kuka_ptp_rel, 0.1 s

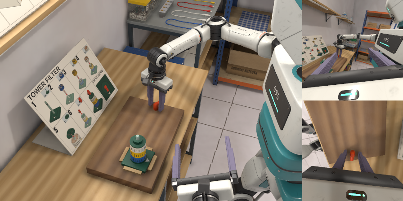R joints 76 50 -83 90 -99 86 -12, 502 -294 861, 0 0 -100, 78 -62 0, 45. L joints 23 39 6 109 -52 88 -31, 379 156 1144, -7 -100 -7, -95 4 31, 128. Torso joints 366. Camera 518 733 1862, 0 -73 -69, -100 -1 1

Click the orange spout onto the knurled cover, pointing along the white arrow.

R: PTP_REL {A1 -0.04, A2 -0.08, A3 -0.03, A4 -0.10, A5 -0.03, A6 -0.04, A7 -0.01}
